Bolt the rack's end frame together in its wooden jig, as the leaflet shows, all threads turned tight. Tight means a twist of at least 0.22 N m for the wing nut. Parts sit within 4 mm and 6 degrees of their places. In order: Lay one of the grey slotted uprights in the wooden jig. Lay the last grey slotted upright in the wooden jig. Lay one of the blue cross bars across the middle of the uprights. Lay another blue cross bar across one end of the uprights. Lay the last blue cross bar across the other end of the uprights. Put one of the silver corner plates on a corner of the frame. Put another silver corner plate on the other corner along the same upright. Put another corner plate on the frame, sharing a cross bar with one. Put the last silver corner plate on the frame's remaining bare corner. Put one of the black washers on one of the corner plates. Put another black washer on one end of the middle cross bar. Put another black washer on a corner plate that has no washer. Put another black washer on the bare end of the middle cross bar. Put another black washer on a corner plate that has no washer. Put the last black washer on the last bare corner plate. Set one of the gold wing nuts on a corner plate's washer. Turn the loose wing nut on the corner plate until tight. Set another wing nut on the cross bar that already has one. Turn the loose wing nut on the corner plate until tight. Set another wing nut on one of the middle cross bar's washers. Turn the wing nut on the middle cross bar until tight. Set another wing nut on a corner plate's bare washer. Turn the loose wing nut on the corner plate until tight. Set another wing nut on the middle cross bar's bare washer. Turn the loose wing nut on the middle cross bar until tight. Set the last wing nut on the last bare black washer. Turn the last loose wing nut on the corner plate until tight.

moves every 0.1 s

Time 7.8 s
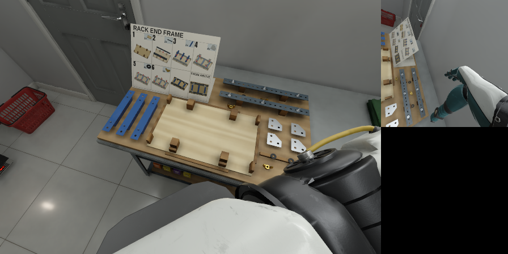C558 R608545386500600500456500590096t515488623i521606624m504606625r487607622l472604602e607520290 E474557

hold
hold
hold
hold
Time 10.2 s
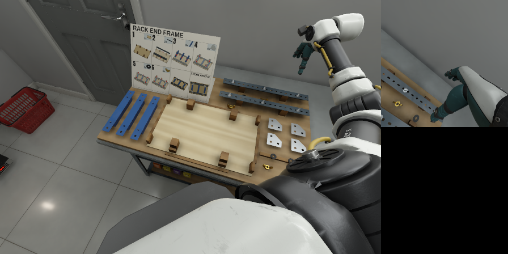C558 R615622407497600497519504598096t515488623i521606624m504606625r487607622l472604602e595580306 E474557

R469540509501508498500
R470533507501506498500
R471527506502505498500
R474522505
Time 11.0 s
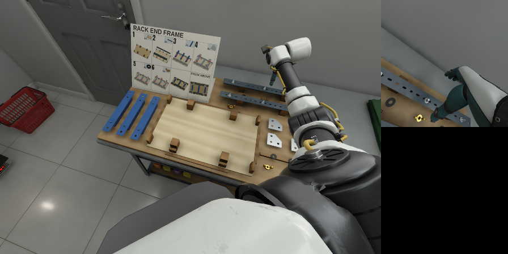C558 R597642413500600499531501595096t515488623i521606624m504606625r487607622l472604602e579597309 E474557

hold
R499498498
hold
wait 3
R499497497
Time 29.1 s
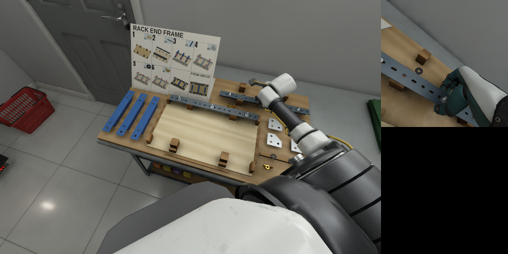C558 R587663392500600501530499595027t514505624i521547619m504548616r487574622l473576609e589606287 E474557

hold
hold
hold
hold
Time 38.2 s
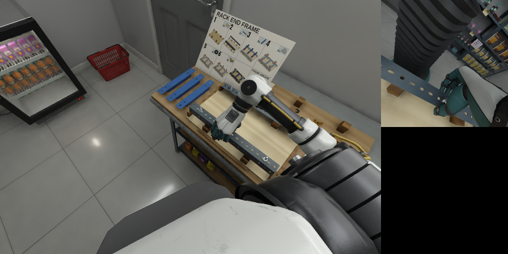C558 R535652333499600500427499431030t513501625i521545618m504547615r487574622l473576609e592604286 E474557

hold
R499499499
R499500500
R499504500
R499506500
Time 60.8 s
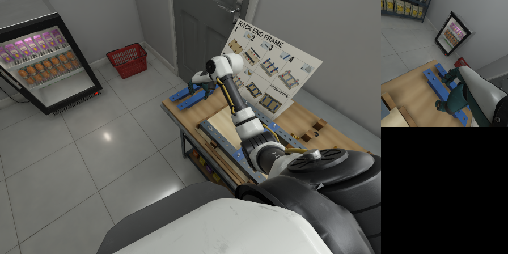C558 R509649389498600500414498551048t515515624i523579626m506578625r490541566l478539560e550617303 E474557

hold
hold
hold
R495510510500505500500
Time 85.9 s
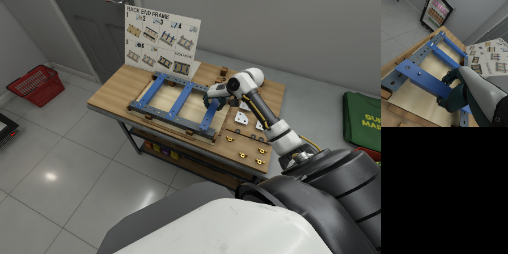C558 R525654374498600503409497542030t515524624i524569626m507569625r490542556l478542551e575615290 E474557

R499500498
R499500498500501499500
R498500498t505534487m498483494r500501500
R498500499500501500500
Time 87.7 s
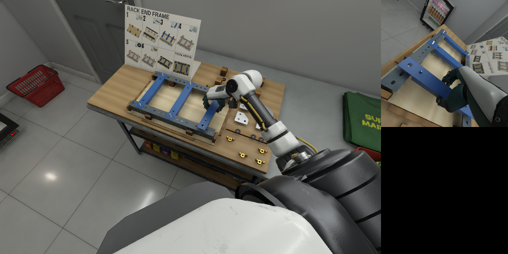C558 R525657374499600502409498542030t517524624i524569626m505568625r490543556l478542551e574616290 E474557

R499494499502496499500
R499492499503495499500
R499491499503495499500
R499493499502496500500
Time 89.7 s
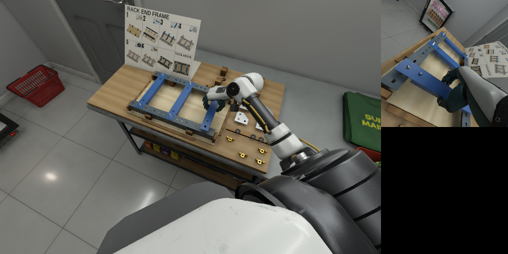C558 R525657374497600508409494540030t514524624i524568625m507569626r490543556l478542551e576615288 E474557

hold
Rt505534487
hold
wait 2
R500496499502501499500
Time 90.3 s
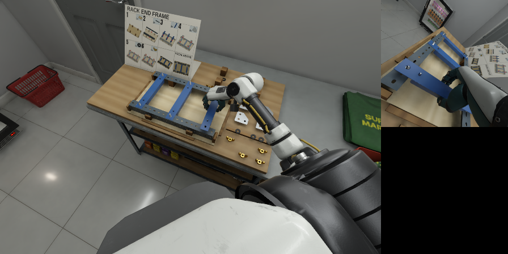C558 R525656374497600507409494541030t514524624i524568625m507569626r490543556l478542551e576615288 E474557

R499493499502502498500
R499491499503503498500
R498491499502503498500
hold
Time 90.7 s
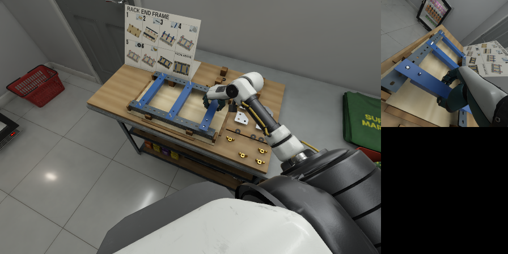C558 R525654374500599510410495544030t515524624i524568626m507569626r490543556l478542551e577616287 E474557

R499496499501501499500t505534487m498482492
hold
hold
hold
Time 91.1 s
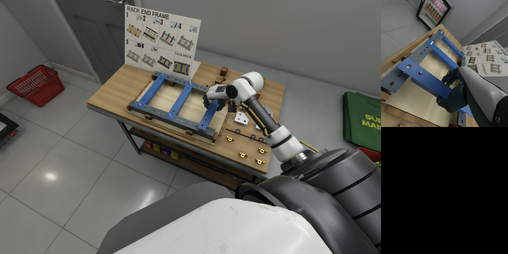C558 R525654374500599511410495544030t516524624i524568626m505568626r490543556l478542551e577616286 E474557

hold
hold
R498499499
hold
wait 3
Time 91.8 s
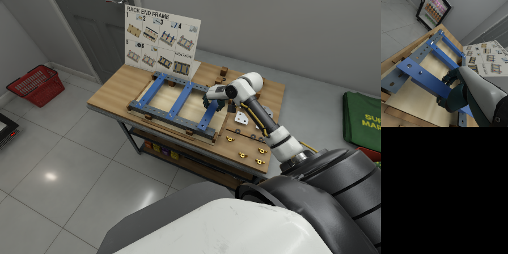C558 R524654374500599511410495544030t516524624i524568626m505568626r490543556l478542551e576616286 E474557

R500498499501498502500
R501499499501496503500
R501501498501496502500
R499501499
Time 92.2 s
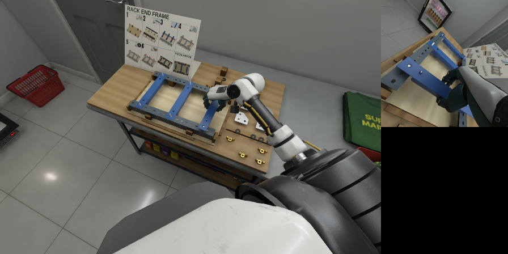C558 R525655374497599512409492540030t516524624i524568626m505568625r490543556l478542551e578615287 E474557

R498501499500500500500
R498500499500501500500t503535487m500484493
R499500499
R499500499
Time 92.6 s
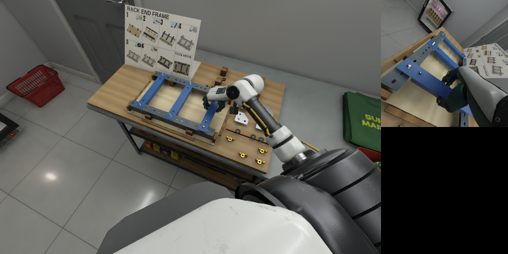C558 R525656374497599512409492541030t516524624i524568626m505568625r490543556l478542551e578616286 E474557

R499501499
R499501500501499500500
R499501500
R498500500500499500500
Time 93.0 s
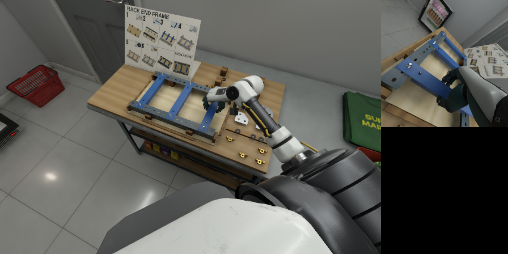C558 R525657374497599513409492540030t516524624i524568626m505568625r490543556l478542551e577616286 E474557

R498500499
R498501499500499500500
R499502499500500500500t502534487
R500503499499500500500
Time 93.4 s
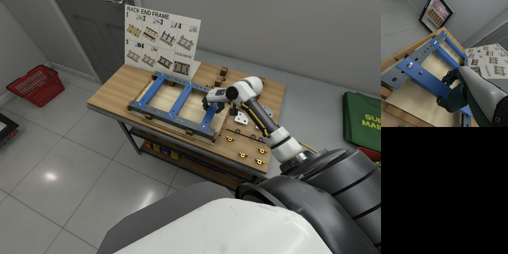C558 R524659374497599512409492540030t515524624i524568626m505568625r490543556l478542551e576617286 E474557

R500503499498500501500
R499496499500500500500
hold
hold
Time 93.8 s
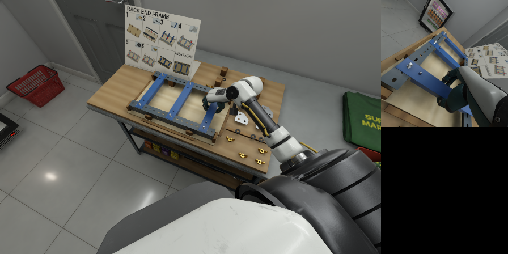C558 R524658374496599511409492540030t515524624i524568626m505569625r490543556l478542551e576616286 E474557

hold
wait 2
R500496500499500498500
R500495500498501497500
R500495500
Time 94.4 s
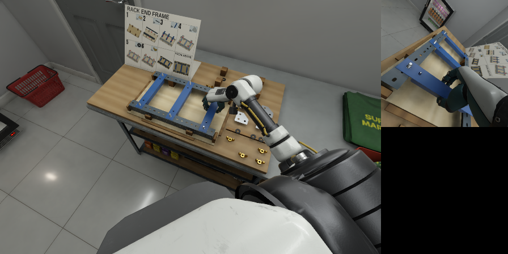C558 R524658374498600510409495540030t515524624i524568626m505569625r490543556l478542551e575617287 E474557

R500496499
R500496499
hold
hold
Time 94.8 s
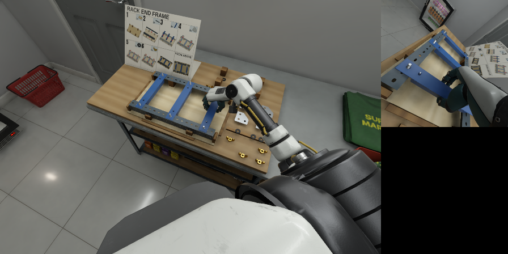C558 R525657374499600509409495541030t515524624i524568626m505569625r490543556l478542551e575617287 E474557

hold
R499498499500501501500
R499498499500501503500
R499499499
R499499499500500502500
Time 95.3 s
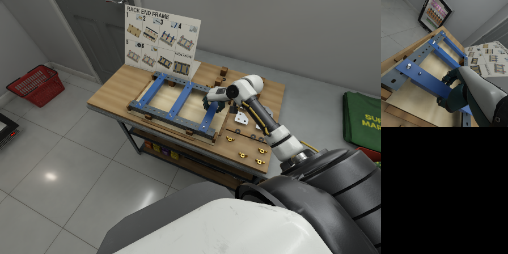C558 R524658374497600509409493541030t515524624i524568626m505569625r490543556l478542551e576616287 E474557

hold
R499498500
R498498500499499500500
R498498499
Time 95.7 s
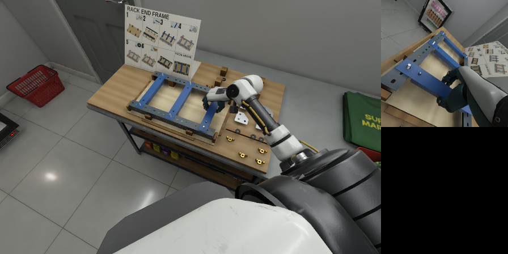C558 R524658374496600509409493541030t515524624i524568626m505569625r490543556l478542551e576616287 E474557

R499498499
R500498500
R500499500499500501500
R499501499499501501500
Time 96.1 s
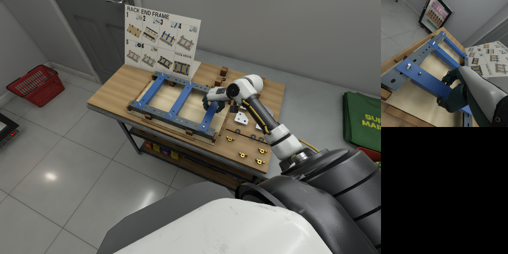C558 R524658374495600507409492541030t515524624i524568626m505569625r490543556l478542551e576616288 E474557

R499502499498501501500
R499504499
R499503499498500501500
R499502499
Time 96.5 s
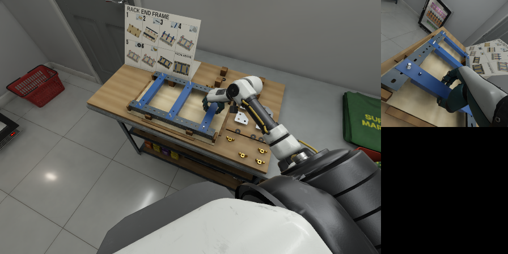C558 R524660374494600505409492542030t514524624i524568625m505568625r490543556l478542551e575616288 E474557

R500498499500500500500
hold
hold
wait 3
R499493500497498500500
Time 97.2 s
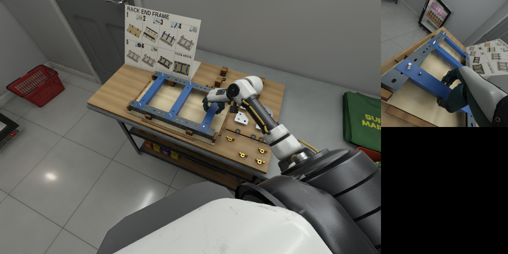C558 R524660374494600505409492542030t514524624i524568625m505569625r490543556l478542551e575616288 E474557

R499487500495496500500
R499482501493495500500
R499483500493496500500
R499488500
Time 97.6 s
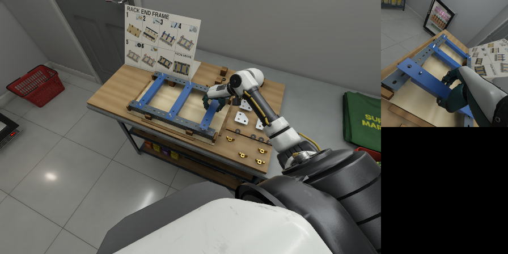C558 R524655374494600497407496537030t515523624i524568625m505568625r490543556l478542551e575614293 E474557

R499493500
R499497499500499500500
hold
hold
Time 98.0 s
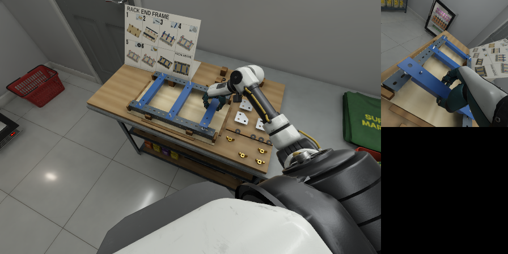C558 R524654374494600495407496537030t516523624i524568625m505568625r490543556l478542551e574613294 E474557

R499499499502500500500
R499501498504501500500
R499502497505501499500
R499502498504501499500
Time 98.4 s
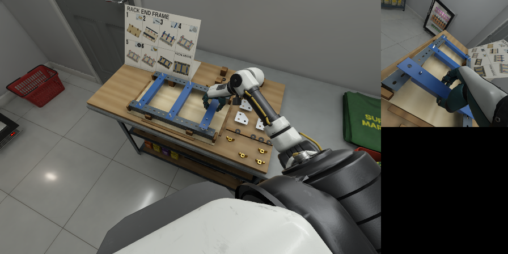C558 R524655374494600499407495538030t515523624i524568625m505568625r490543556l478542551e575614292 E474557

R499501498503500500500
R499501499502500500500
R499499499502500500500
hold
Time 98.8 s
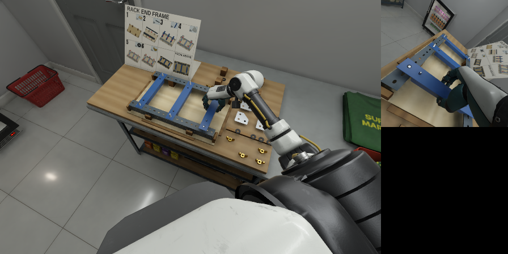C558 R524656374494600502408494538030t515523624i524568625m505568625r490543556l478542551e576615290 E474557

hold
Rt501535487i497481494m501484494
R499499499501500499500
R499501499502500499500
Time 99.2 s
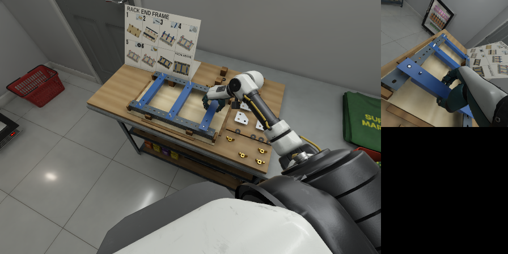C558 R524657374495600504408494538030t515523624i523568625m506568625r490543556l478542551e576615290 E474557

R499502498502501499500
R499503498502501499500
R499503498
R499503499
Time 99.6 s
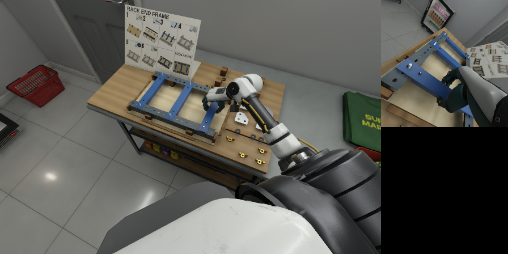C558 R524659374496600506408494539030t515524624i523568625m506568625r490543556l478542551e575616288 E474557

hold
hold
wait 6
R499499500t500518495i499490497m500492497
R499500500t500499500i500499500m500499500
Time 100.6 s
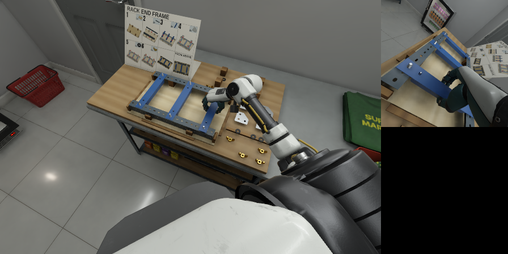C558 R524659374496600506408494539030t515523624i524568625m506568625r490543556l478542551e575616288 E474557

R499500499t500498500i500502500m500502500
Rt500497500i500504500m500504500
Rt500492500i500511500m500511500r500499502l500499501
Ri500508500m500508500r500500504l501498505
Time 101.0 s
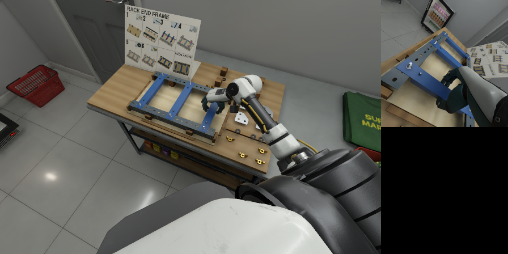C558 R524659374496600506408494539037t515519624i524572626m506572625r490543556l478542551e575616288 E474557

Rt500496500r500499504l500499503
Rt500501500r500497504l501499505
Rr500497504l501499504
R500500499r500499505
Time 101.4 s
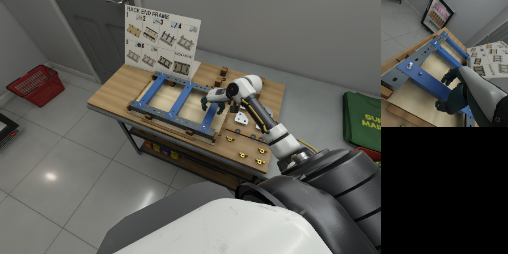C558 R524660374496600506408494539049t515515625i524578626m506578625r490540562l478540557e575616288 E474557

Rl500499502
hold
hold
R499488499t500494500i500506500m500506500
